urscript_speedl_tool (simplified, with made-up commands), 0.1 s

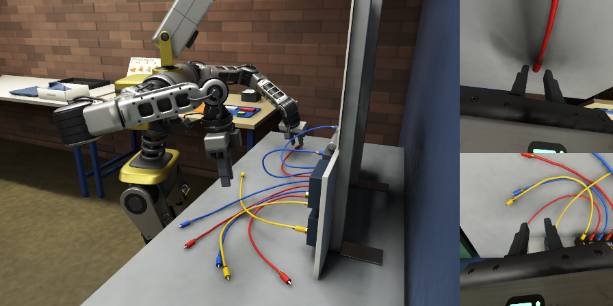R -12 362 753, 13 99 -2, 16 -1 99, 29. L 287 538 1461, 29 87 41, -82 0 58, 28. Base. Camera 569, -1 37 93, 100 1 0

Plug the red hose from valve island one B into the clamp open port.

right: speedl(in_tool([0.000, 0.000, 0.000, 0.00, 0.00, 0.00]), a=5)
right: rq_move(189)
left: speedl(in_tool([0.010, -0.009, 0.027, 0.00, 0.00, 0.00]), a=5)
left: rq_move(190)
set_base([0.000, 0.000, 0.00])
